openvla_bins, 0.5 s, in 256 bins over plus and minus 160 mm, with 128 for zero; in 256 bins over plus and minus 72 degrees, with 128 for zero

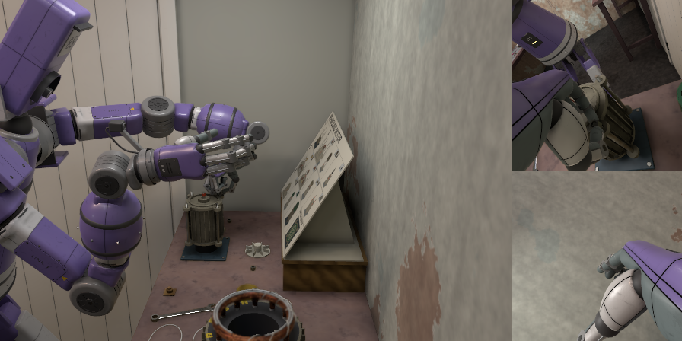R -48 -59 896, 79 -37 49, 58 19 -79, 96, tips 15 -12 123, 21 106 124, 4 106 125, -13 107 122. L -105 77 1476, -4 95 32, 96 -6 28, 0, tips 18 -36 105, 18 -58 108, 6 -44 63, -10 -42 56. Base. Camera 747, 0 -94 -35

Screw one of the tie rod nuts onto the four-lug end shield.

128 128 128 128 128 128 255 128 128 128 128 128 128 128 128 128 128 128 128 128 127 128 128 140 132 0 128 129 129 128 128 128 128 127 128 128 127 128 128 128 128
